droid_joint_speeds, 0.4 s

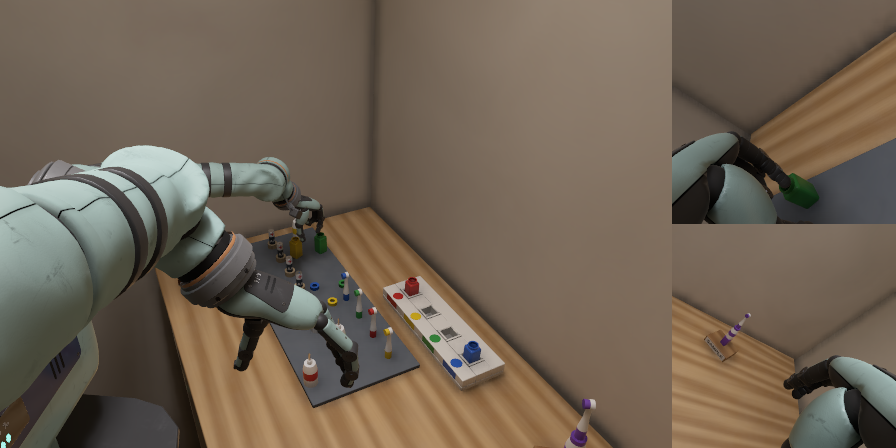R joints 135 40 -89 121 -116 92 -98, 341 33 1205, 0 0 -100, 100 0 0, 81, tips 13 -10 103, 18 89 104, 3 90 105. L joints -30 62 26 86 63 -57 54, 246 718 890, 0 -1 -100, -60 -80 0, 22, tips 12 -16 104, 12 -64 105, 6 -36 62. Torso joints 314. Base. Camera 423 -310 1586, -10 84 -54, 99 10 -2

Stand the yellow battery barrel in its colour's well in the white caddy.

[0.00, 0.00, 0.00, 0.00, 0.00, 0.00, 0.00, 0.00, 0.000, 0.000, 0.000, 0.000, 0.000, 0.000, 0.000, 0.000, 0.000, -0.17, -0.07, 0.13, -0.07, 0.03, 0.11, -0.10, 0.73, 0.000, 0.000, 0.000, 0.000, 0.000, 0.000, 0.000, 0.000, 0.000, 0.000, 0.000, 0.000, 0.000]
